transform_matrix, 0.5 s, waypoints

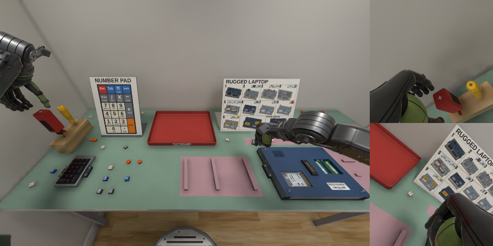R 430 -302 909, -1 0 -100, 100 -1 -1, 0, tips 21 44 80, 17 46 124, 6 43 75, -10 41 66, -23 39 59. L 517 589 1044, -1 -1 -100, 4 -100 1, 56, tips 15 -12 125, 21 -82 126, 4 -82 125, -13 -83 122, -28 -85 109. Base. Head 0 42. Camera 105 1 1319, 74 0 -67, 0 -100 0
right matrix: 0.012 1.000 -0.007 0.430 1.000 -0.012 0.004 -0.302 0.004 -0.008 -1.000 0.909; gripper: 0.000; thumb: 0.021 0.044 0.080; index: 0.017 0.046 0.124; middle: 0.006 0.043 0.075; ring: -0.010 0.041 0.066; little: -0.023 0.039 0.059
left matrix: 0.999 0.043 -0.009 0.517 0.043 -0.999 -0.006 0.589 -0.009 0.006 -1.000 1.044; gripper: 0.056; thumb: 0.015 -0.012 0.125; index: 0.021 -0.082 0.126; middle: 0.004 -0.082 0.125; ring: -0.013 -0.083 0.122; little: -0.028 -0.085 0.109
base: 0.000 0.000 0.000
head: 0.000 0.734

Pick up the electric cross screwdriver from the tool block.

right matrix: 0.012 1.000 -0.007 0.431 1.000 -0.012 0.006 -0.303 0.005 -0.008 -1.000 0.909; thumb: 0.021 0.044 0.081; index: 0.017 0.049 0.125; middle: 0.006 0.044 0.075; ring: -0.010 0.040 0.067; little: -0.022 0.038 0.060
left matrix: 0.994 0.110 -0.012 0.517 0.110 -0.994 0.001 0.601 -0.011 -0.002 -1.000 1.036
